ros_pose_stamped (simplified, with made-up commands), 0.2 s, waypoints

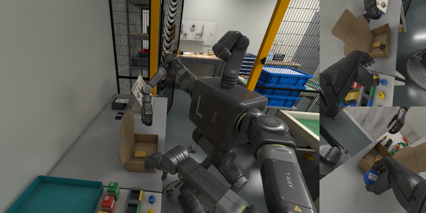R 228 -347 930, 0 0 -100, 26 96 0, 46, tips 15 15 124, 21 76 126, 4 77 125, -13 69 122, -28 70 109. L 334 60 962, 0 0 -100, -17 99 0, 53, tips 15 -13 125, 21 -80 125, 4 -81 126, -13 -82 122, -28 -84 109. Base. Camera 520 419 1523, -37 -78 -49, -91 40 5
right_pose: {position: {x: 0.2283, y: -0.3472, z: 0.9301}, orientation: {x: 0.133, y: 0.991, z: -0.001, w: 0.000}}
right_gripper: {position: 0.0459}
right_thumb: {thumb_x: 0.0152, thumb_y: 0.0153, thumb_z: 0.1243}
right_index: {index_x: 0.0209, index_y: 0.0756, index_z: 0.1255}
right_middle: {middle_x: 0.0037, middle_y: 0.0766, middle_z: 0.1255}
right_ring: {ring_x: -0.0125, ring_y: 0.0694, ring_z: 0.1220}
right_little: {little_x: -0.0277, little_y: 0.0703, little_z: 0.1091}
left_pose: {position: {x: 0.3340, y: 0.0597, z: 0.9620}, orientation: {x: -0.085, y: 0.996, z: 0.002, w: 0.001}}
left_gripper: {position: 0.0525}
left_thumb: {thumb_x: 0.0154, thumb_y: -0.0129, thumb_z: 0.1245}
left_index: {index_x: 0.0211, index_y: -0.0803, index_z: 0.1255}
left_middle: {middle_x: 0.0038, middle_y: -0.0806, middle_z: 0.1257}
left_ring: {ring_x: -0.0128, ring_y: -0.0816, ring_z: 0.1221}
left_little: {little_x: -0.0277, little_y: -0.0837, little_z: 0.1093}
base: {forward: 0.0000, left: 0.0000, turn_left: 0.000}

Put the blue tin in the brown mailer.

right_pose: {position: {x: 0.2442, y: -0.2880, z: 0.9283}, orientation: {x: 0.150, y: 0.989, z: 0.001, w: 0.002}}
right_gripper: {position: 0.0313}
right_thumb: {thumb_x: 0.0170, thumb_y: 0.0437, thumb_z: 0.1173}
right_index: {index_x: 0.0201, index_y: 0.0567, index_z: 0.1215}
right_middle: {middle_x: 0.0040, middle_y: 0.0658, middle_z: 0.1232}
right_ring: {ring_x: -0.0125, ring_y: 0.0693, ring_z: 0.1219}
right_little: {little_x: -0.0276, little_y: 0.0702, little_z: 0.1091}
left_pose: {position: {x: 0.3342, y: 0.0595, z: 0.9620}, orientation: {x: -0.085, y: 0.996, z: 0.002, w: 0.001}}
left_gripper: {position: 0.0537}
left_thumb: {thumb_x: 0.0153, thumb_y: -0.0131, thumb_z: 0.1245}
left_index: {index_x: 0.0211, index_y: -0.0805, index_z: 0.1255}
left_middle: {middle_x: 0.0038, middle_y: -0.0804, middle_z: 0.1257}
left_ring: {ring_x: -0.0127, ring_y: -0.0813, ring_z: 0.1221}
base: {forward: 0.0000, left: -0.0001, turn_left: 0.000}
